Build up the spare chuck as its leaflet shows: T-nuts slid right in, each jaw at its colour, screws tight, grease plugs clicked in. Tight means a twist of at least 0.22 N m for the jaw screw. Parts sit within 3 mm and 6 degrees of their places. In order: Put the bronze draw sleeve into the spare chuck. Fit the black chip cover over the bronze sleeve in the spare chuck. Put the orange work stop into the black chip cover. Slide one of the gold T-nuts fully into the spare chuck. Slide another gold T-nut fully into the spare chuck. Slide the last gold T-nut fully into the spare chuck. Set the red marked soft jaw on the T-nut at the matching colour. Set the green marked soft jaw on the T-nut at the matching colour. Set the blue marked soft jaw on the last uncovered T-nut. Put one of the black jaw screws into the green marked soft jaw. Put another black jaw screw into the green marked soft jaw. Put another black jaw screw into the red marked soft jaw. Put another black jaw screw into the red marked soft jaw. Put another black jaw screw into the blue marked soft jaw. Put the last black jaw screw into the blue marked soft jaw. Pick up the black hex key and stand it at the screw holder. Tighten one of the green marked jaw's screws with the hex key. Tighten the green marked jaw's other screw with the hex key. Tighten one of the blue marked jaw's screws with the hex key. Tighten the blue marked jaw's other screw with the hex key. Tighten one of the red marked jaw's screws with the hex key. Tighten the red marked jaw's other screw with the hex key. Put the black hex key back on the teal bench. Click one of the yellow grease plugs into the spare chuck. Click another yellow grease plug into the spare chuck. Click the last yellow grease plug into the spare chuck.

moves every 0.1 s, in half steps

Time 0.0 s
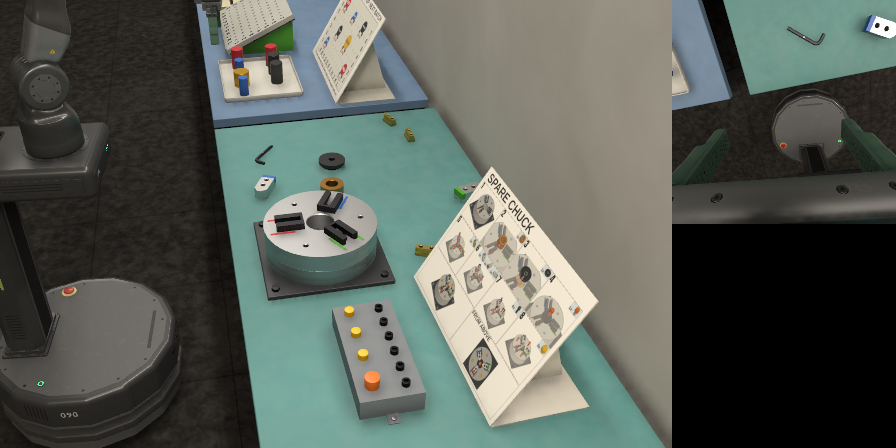C535 R422680710500600500510500400110e343585679

R498498499
B502498500
B507492502
R501500496 B514484504
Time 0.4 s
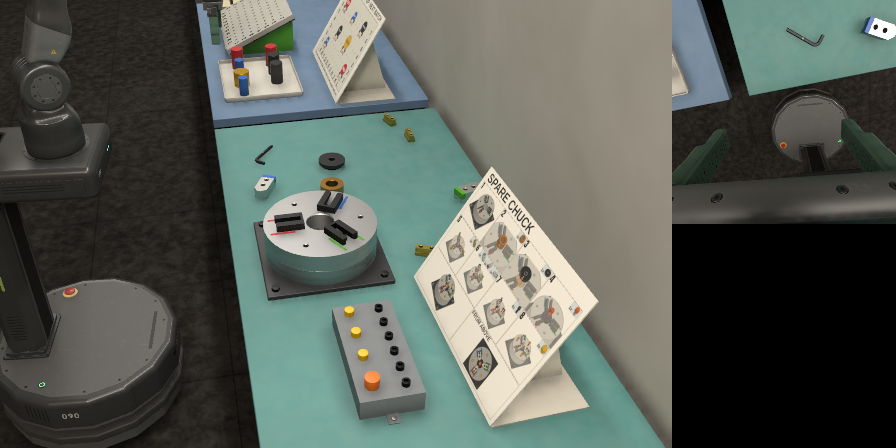C535 R423680710500600500510500401110e344585678

B520476505
B526468507
B532462508
B537457509
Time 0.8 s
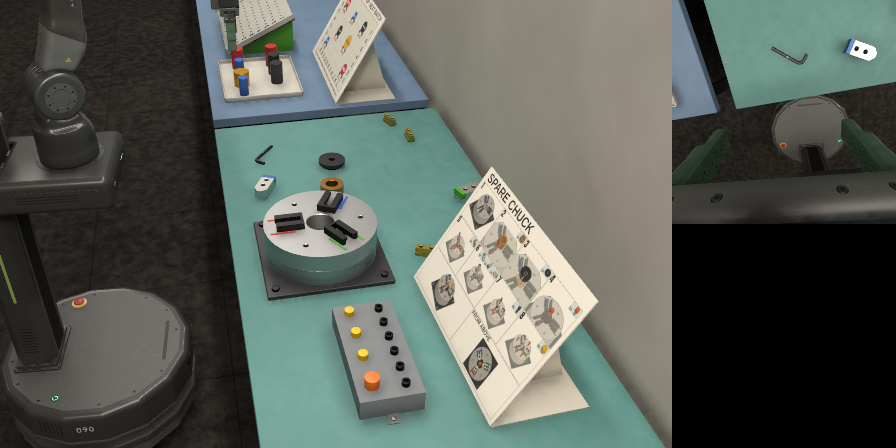C535 R436680698500600500512500401110e356585667

B540454510
B543451511
B544449511
B544449512
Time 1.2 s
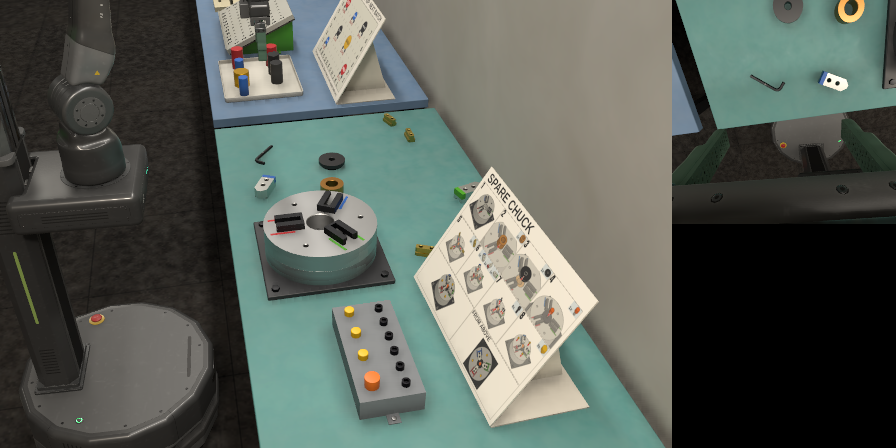C535 R456680683500600500515500401110e376585649

B543450511
B541453510
B537456510
B533461509
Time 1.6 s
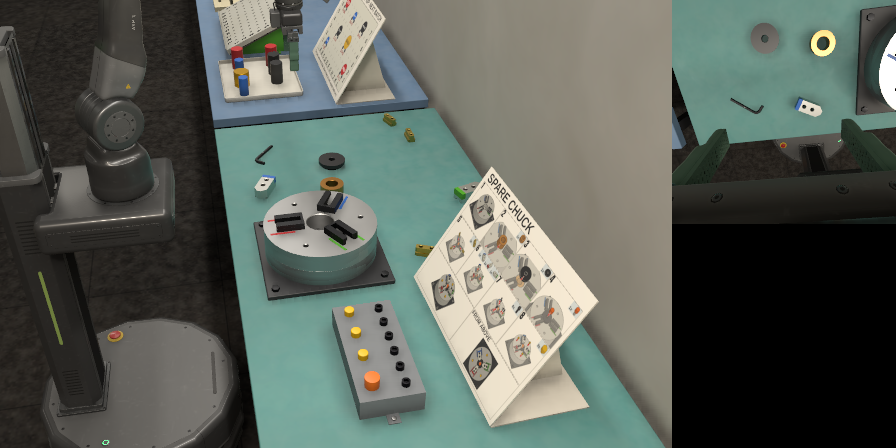C535 R474680669500600500519500402110e396585633

B528467507
B523474506
B516481504
B509489502
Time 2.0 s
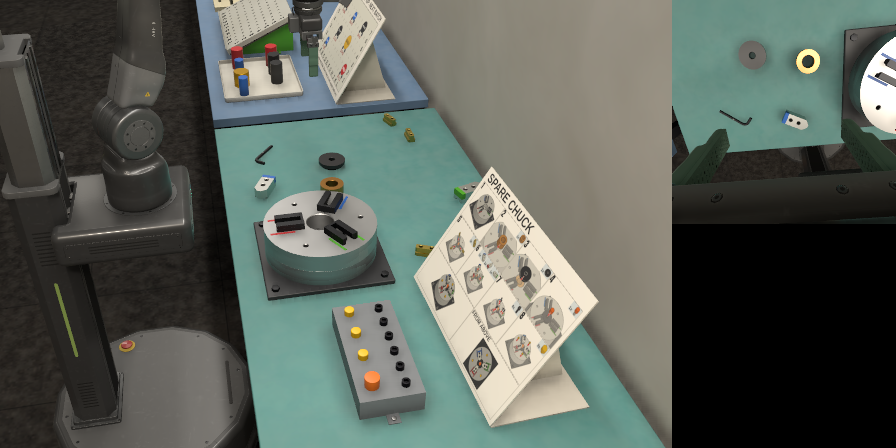C535 R484680662500600500520500402110e408585624

hold
hold
hold
hold
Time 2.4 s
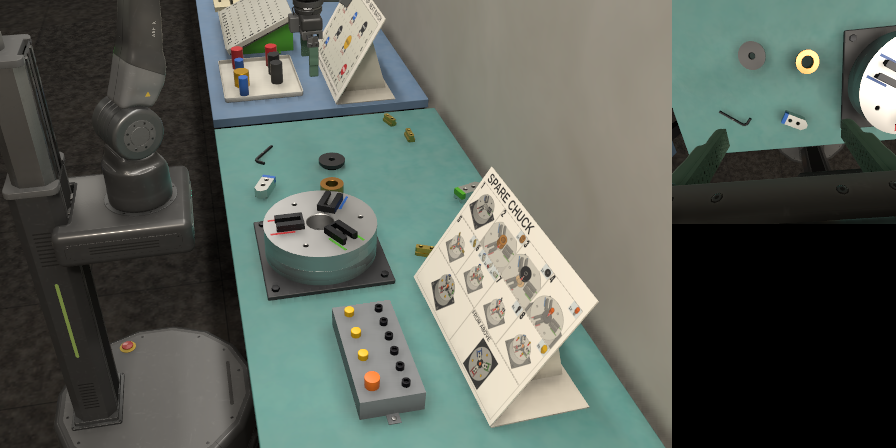C535 R484680663500600500520500402110e409585623

hold
hold
hold
R501512496500500500460
R505530491500502500460
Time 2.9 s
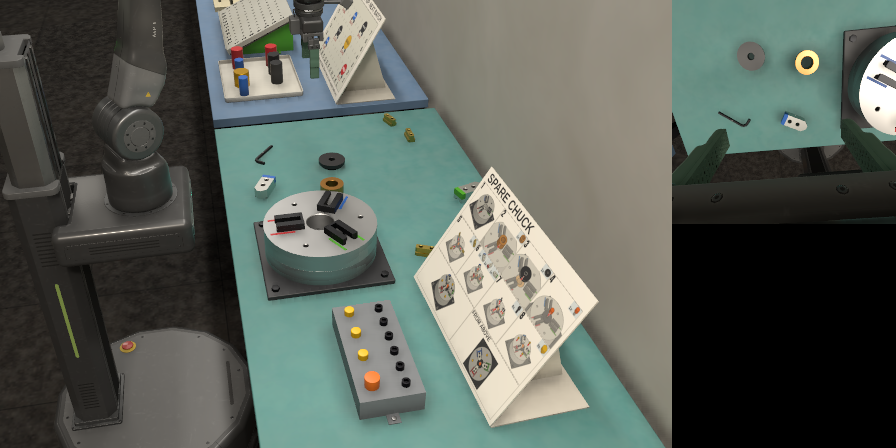C535 R484682662500600500520500402110e409585623

R513558485500504500460
R519582481500504500500
R522598478500504500460
R523606476501504498460
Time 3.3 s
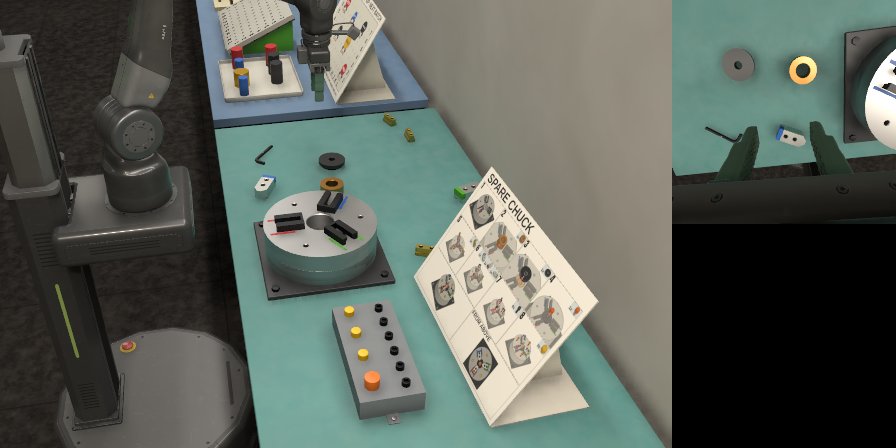C535 R489700658499600500517500401039e418588628

R523608476501506498460
R523608474501506498470
R525608475501504498500
R523608476500504500500
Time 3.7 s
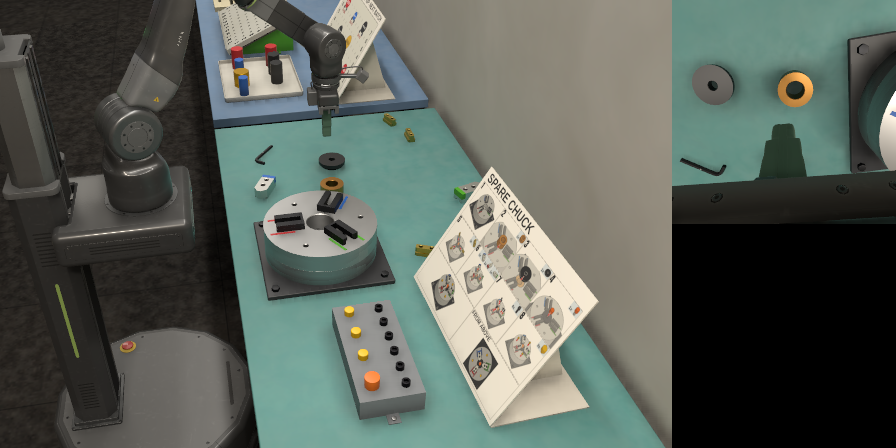C535 R494724653500600500513500401000e433596634

R522600478500506500500
R520590479501506498500
R514564484
R506538489
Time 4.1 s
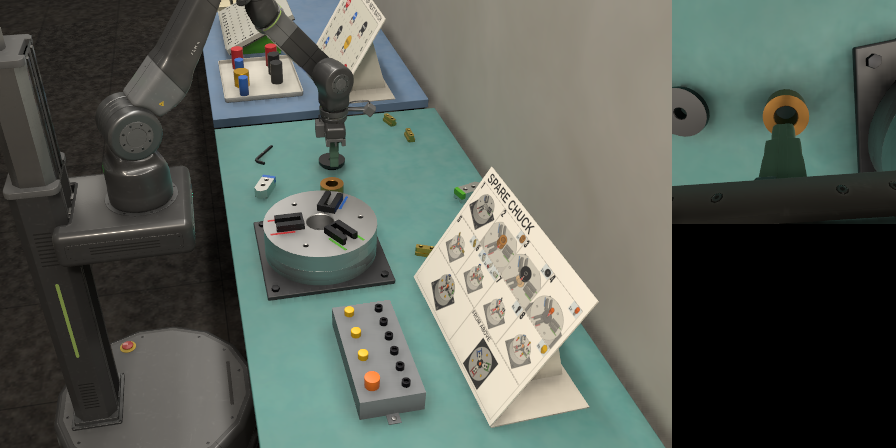C535 R498742649500600500510500400000e447606639

R502516494
hold
hold
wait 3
R496496499
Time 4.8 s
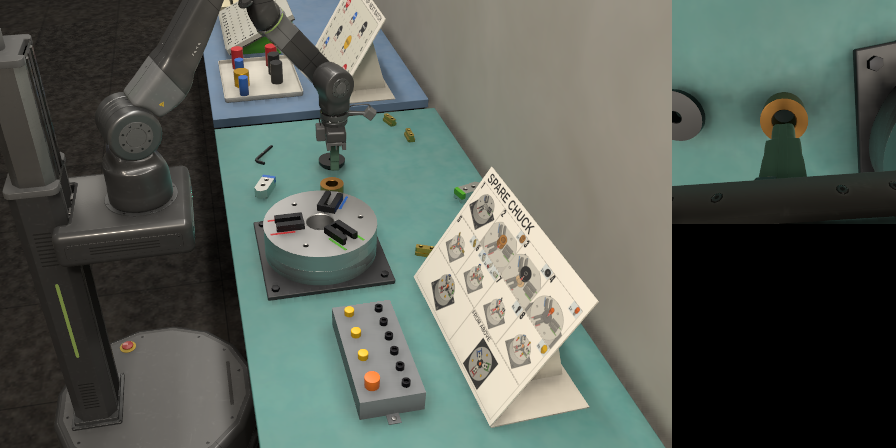C535 R498743649500600500510500401000e448607640

hold
hold
hold
R496512499
R494524498
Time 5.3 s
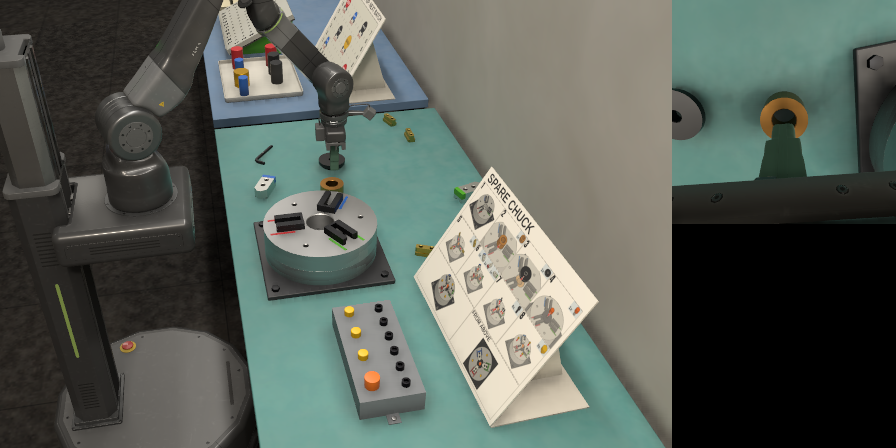C535 R498744649500600500510500401000e449607640

R492538499500502500500
R492546499
R494540498
R496526499
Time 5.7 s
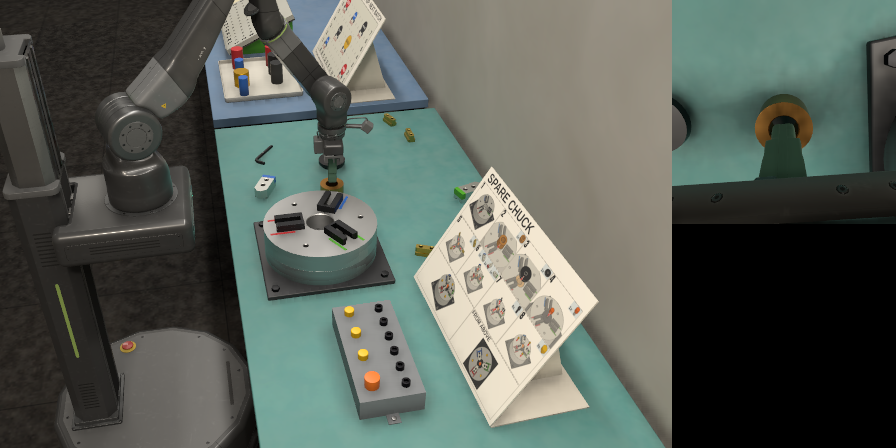C535 R497753649500600500509500400000e453612643

R496518499
R496518499
R500516500
R500514500500500500510
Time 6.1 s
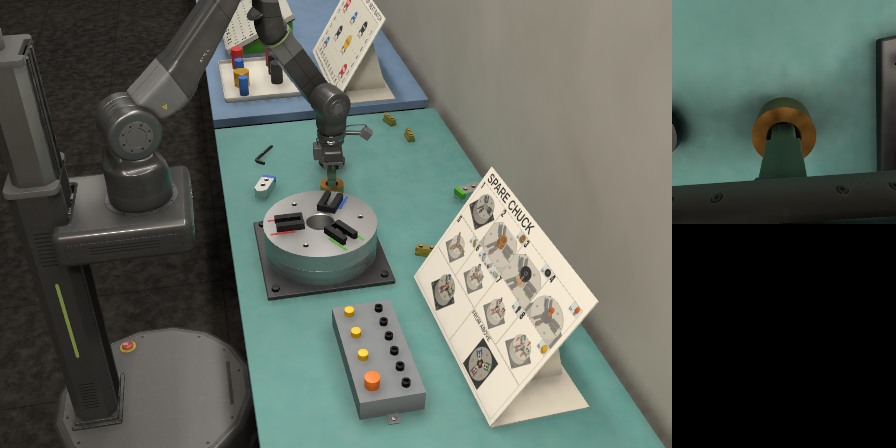C535 R497757649500600500509500400000e456615644

hold
hold
R499498497
hold
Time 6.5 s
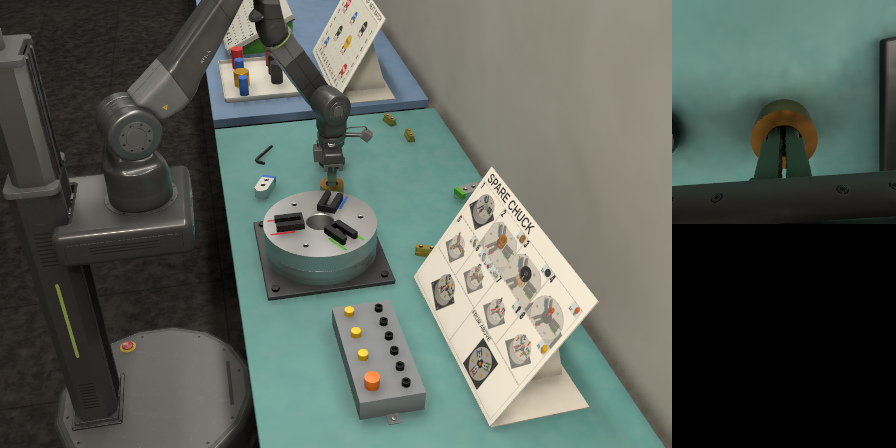C535 R497758649500600500509500400007e456616645

hold
hold
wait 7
R499482497
R499460497
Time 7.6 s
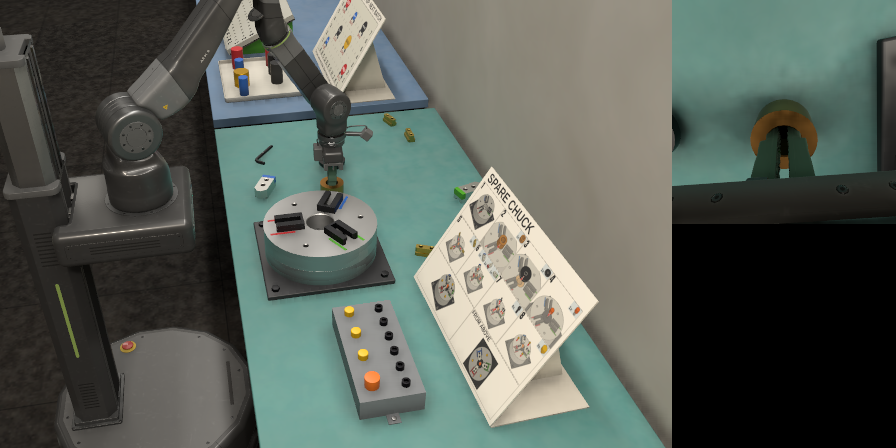C535 R497756649500600500509500400007e456615644

R497426491
R496400480
R495394458
R493402439
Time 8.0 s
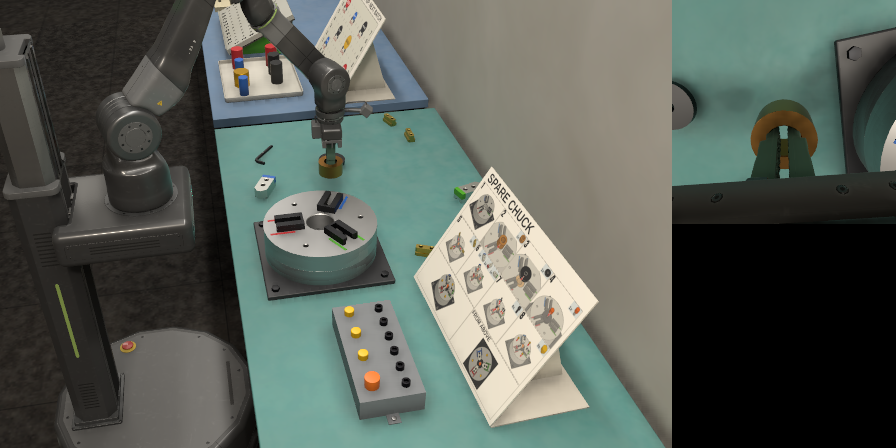C535 R496736642500600500509500400007e445603636

R493418413
R491434394
R487456380
R487474374
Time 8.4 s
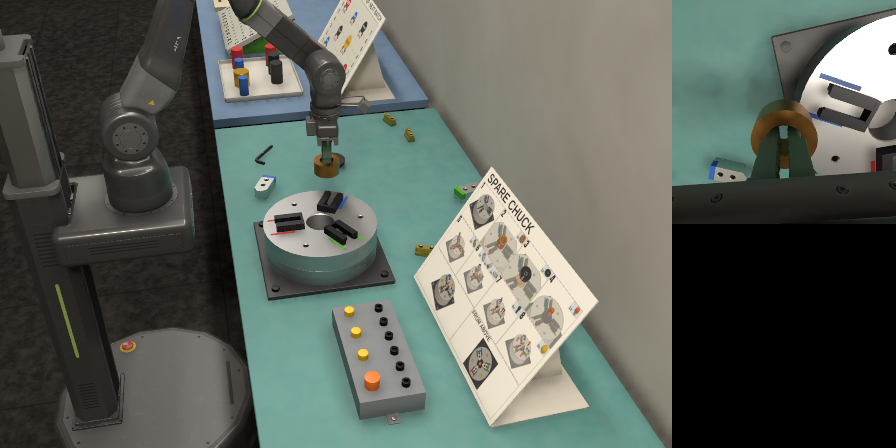C535 R494724619500600500509500400008e436594621

R486486369
R487490372
R486494382
R489502398
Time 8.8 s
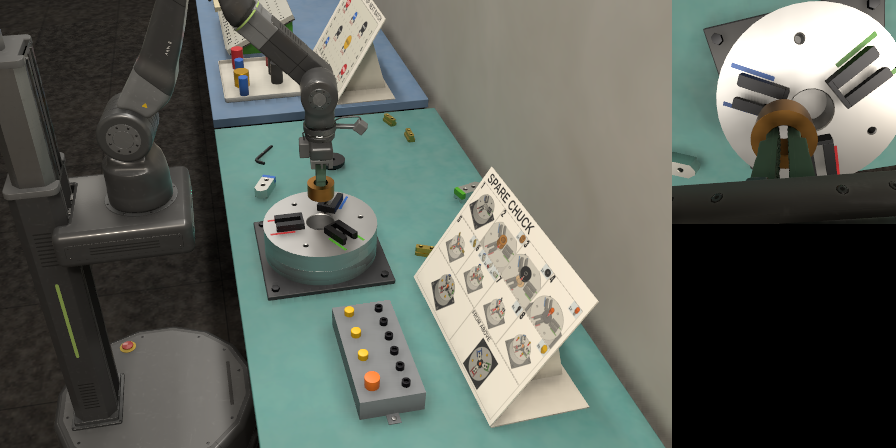C535 R491723593500600501509501400008e435592609

R493516432
R495526469
R498518493
hold
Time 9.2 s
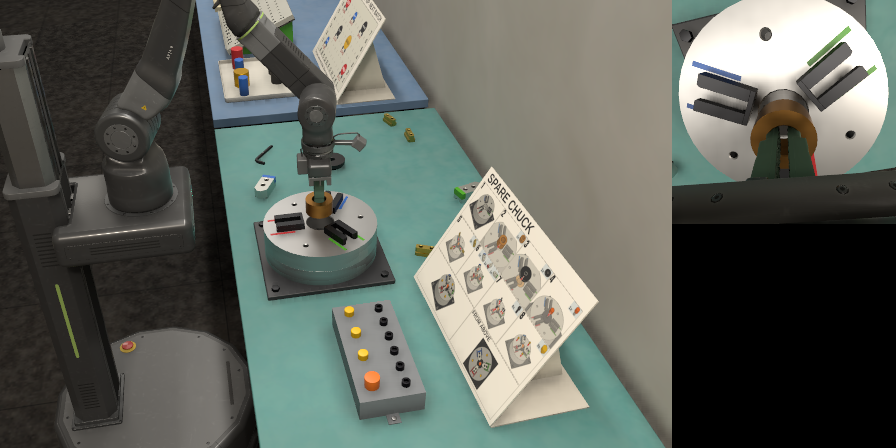C535 R491728587500600500509500400007e439594604

R498496499
hold
hold
hold
R499510502
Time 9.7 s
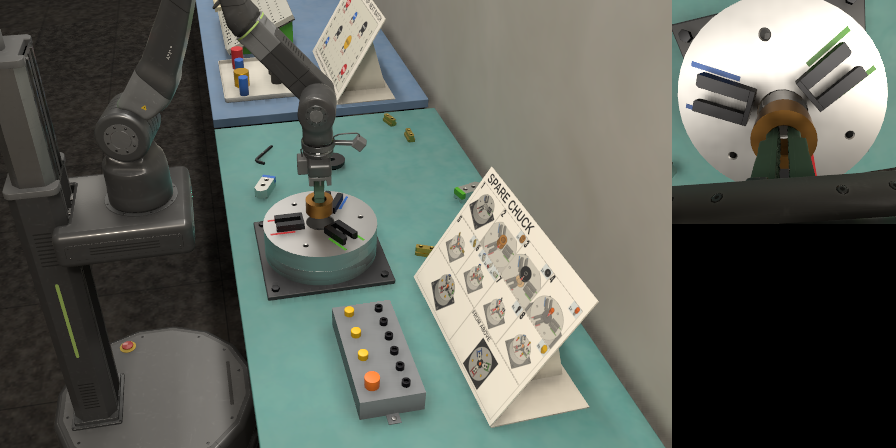C535 R491728586500600500509500400007e439594604

R499524504
R499532504
R499530502
R497530501
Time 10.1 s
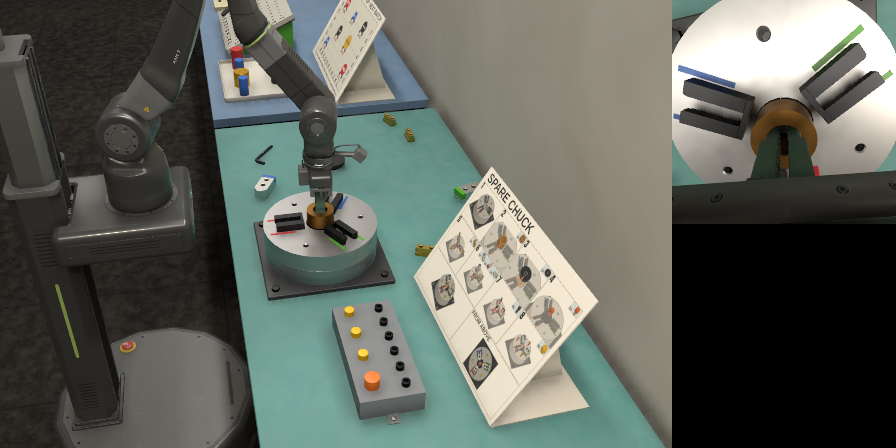C535 R491736587500600500509500400007e445598604

R497528501
R497534501
R498534499
R498526499
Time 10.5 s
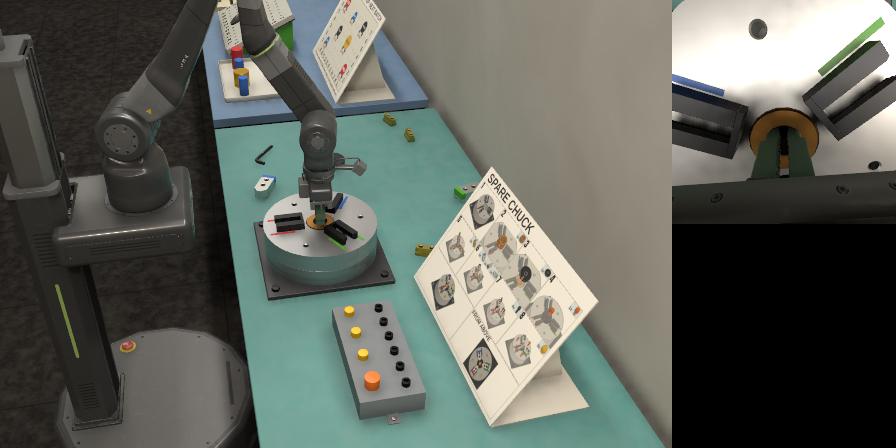C535 R491744587500600500509500400007e451602604

R497516501
R497504501
hold
hold
R497496501500500500495
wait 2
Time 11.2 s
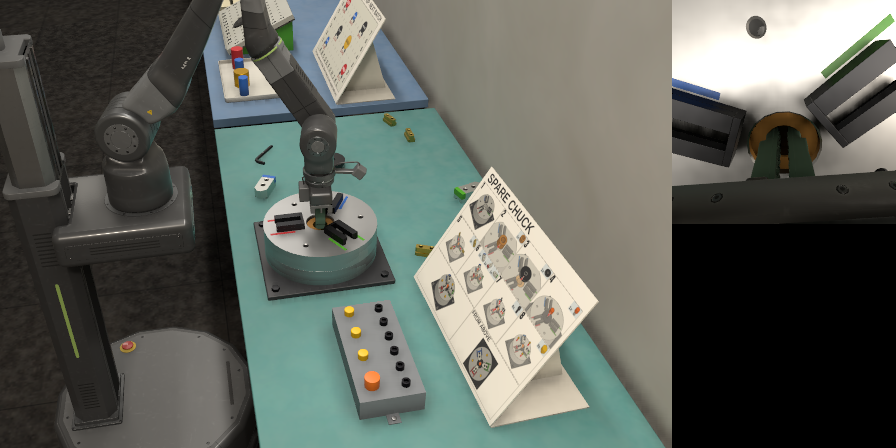C535 R491745587500600500509500400007e453604604

hold
hold
R498500499
hold
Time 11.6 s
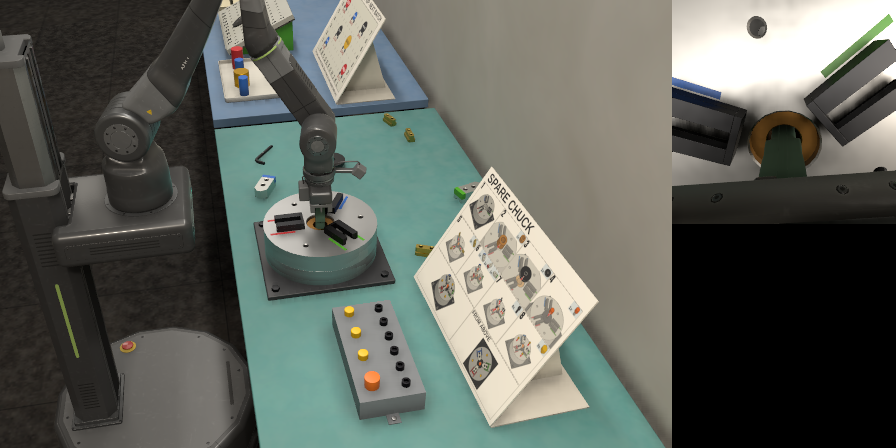C535 R491745587500600500509500400000e453604604

hold
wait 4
R497482501
R497464501
R498434506
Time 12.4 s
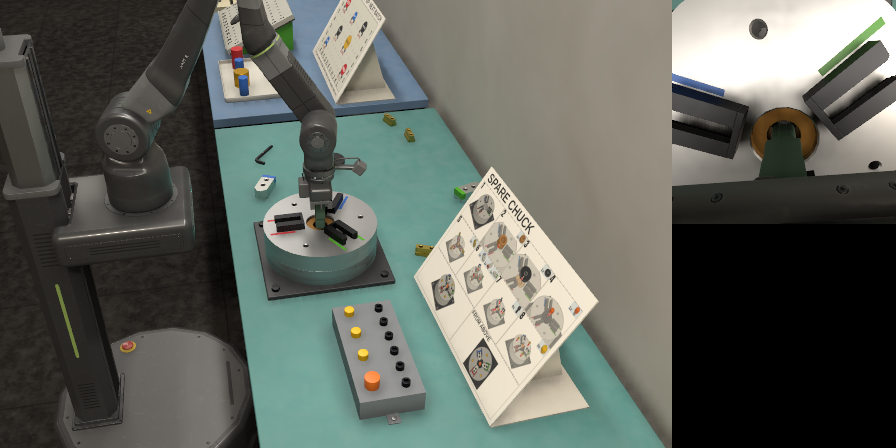C535 R491742587500600500509500400000e450601604

R499414516
R498414544
R500430571500500500540
R502466597500500500540
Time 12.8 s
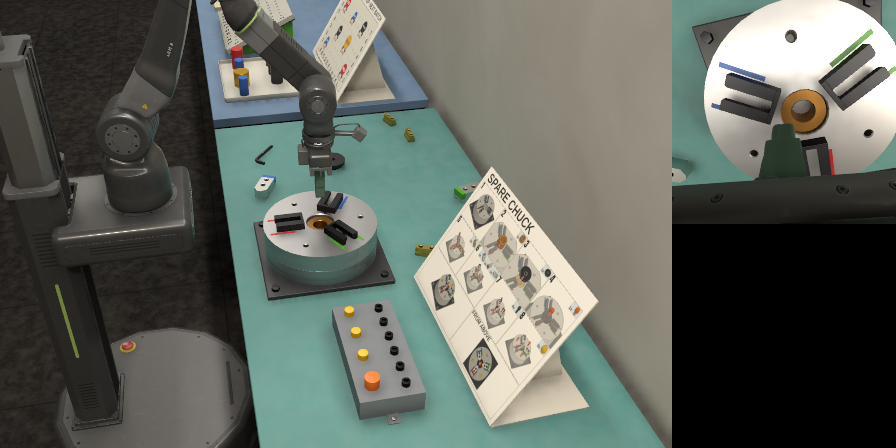C535 R491725596500600500509500400000e436593609

R501500612500500500540
R501520618500500500540
R501528618502500501540
R501532618502500501540
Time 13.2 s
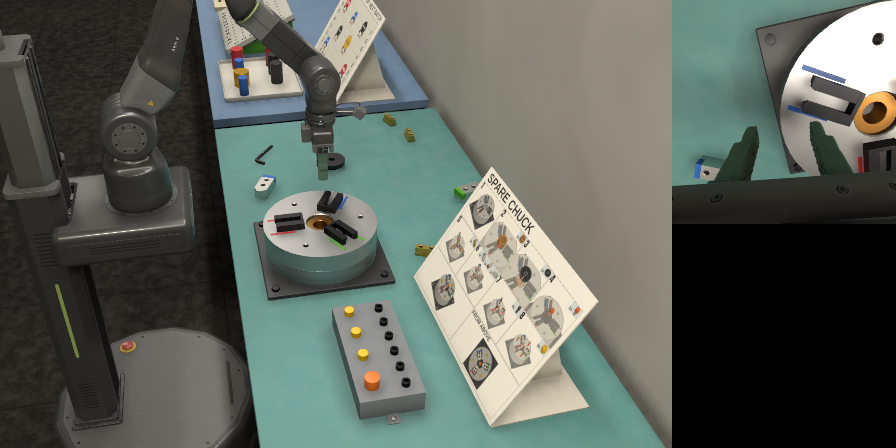C535 R492727621500600499509499400057e436594621

R502532616502500501527
R502532616
R502532616
R501530618
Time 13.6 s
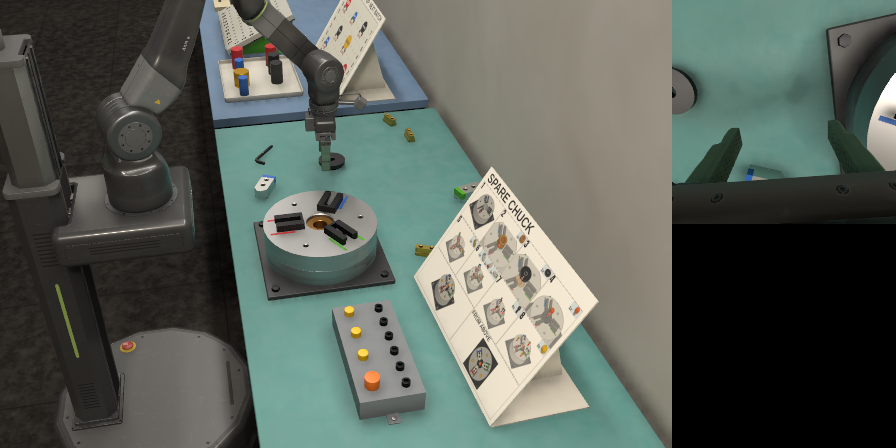C535 R492734646500600499509499400084e440600635

R501530618
R502532616
R502532614
R501536606
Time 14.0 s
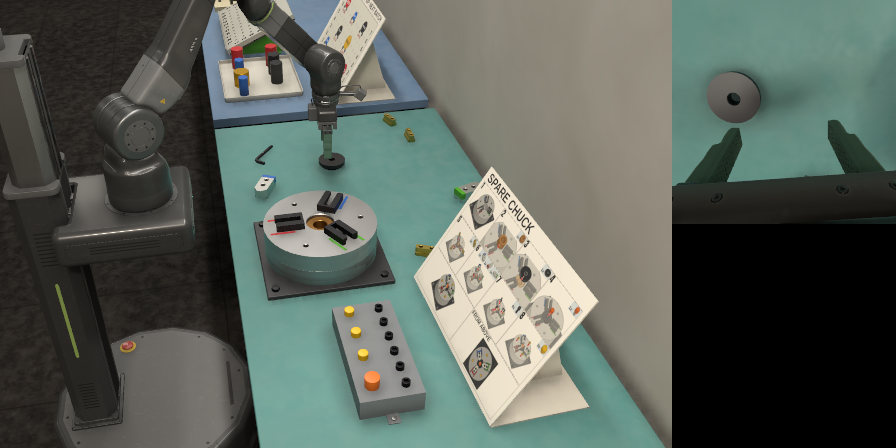C535 R493741671500600499509499400084e442608651

R502540591
R500538557
R499534523
R499520504
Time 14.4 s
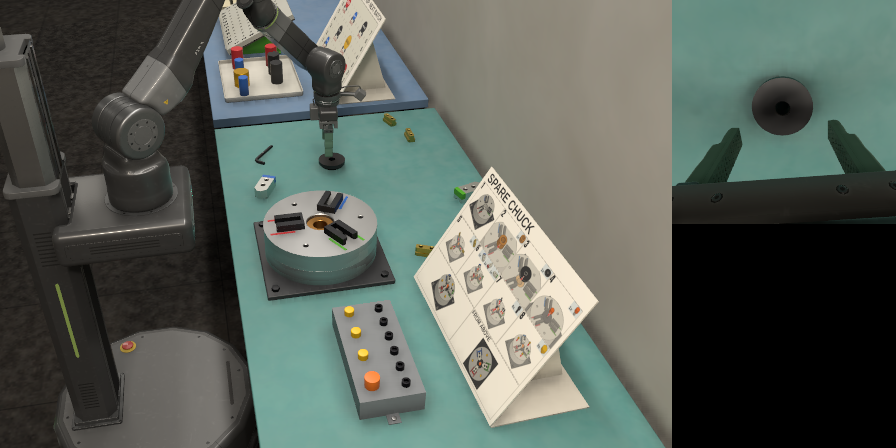C535 R493749685500600499509500400084e444616660

hold
hold
hold
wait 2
R501498496
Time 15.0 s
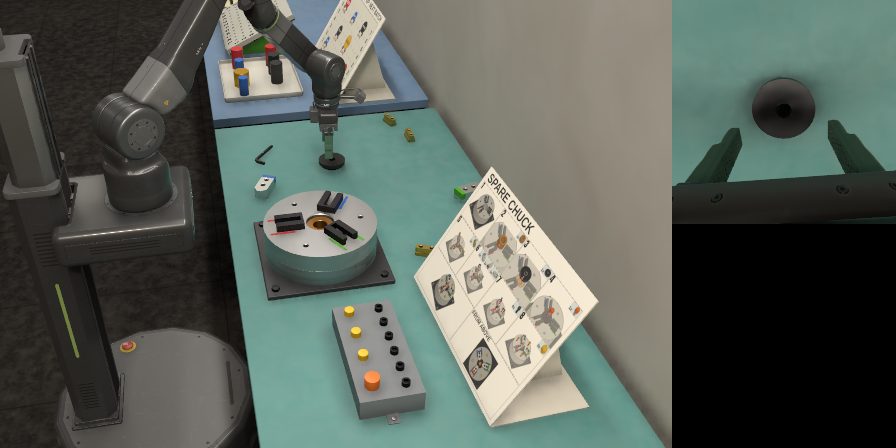C535 R493750685500600500509500400084e445616661

hold
R499498497
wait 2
R499508497
R499520497
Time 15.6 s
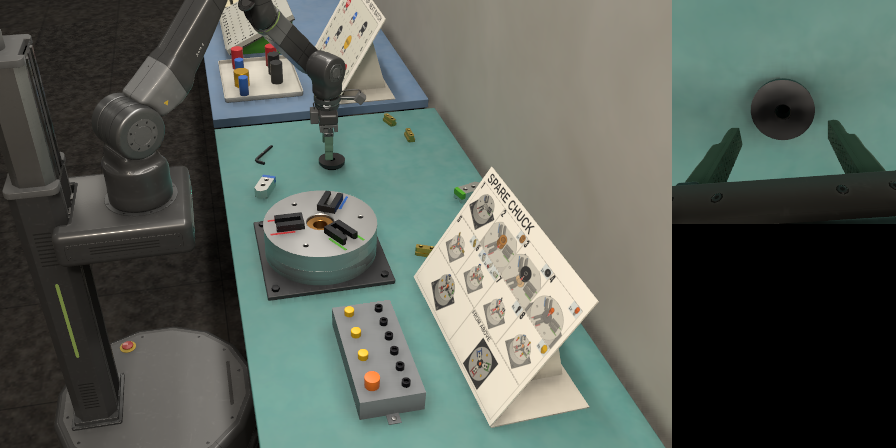C535 R493751685500600500509500400084e445617661

R499532497
R496536499
R496530499
R499522497
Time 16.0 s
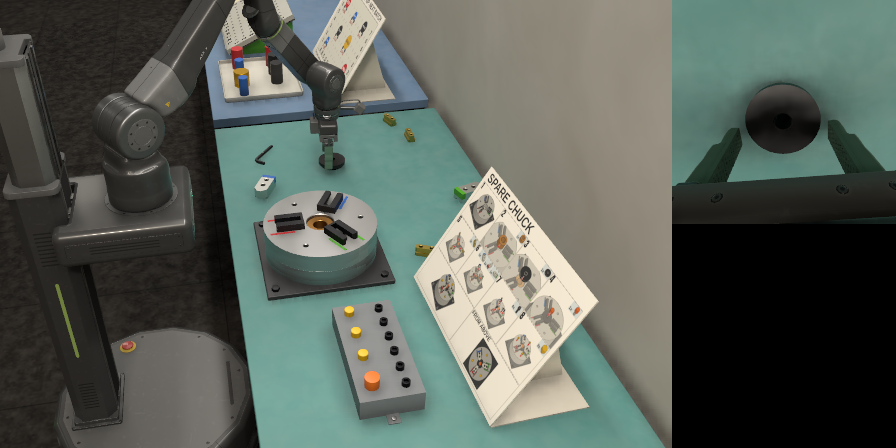C535 R493758685500600500509500400084e448621664

R499510497
R499502497
hold
R499498497501500498476
hold
